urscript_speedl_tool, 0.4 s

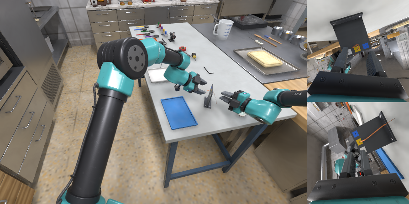R 360 513 572, -59 18 79, -8 96 -28, 16. L 264 516 639, 87 50 3, 25 -47 84, 46. Camera 625, 0 70 72, 100 0 0

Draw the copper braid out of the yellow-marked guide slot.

speedl(in_tool([-0.001, -0.004, 0.019, 0.03, 0.01, -0.01]), a=5) # right
rq_move(212) # right
speedl(in_tool([0.033, -0.001, 0.078, 0.00, 0.00, 0.00]), a=5) # left
rq_move(131) # left
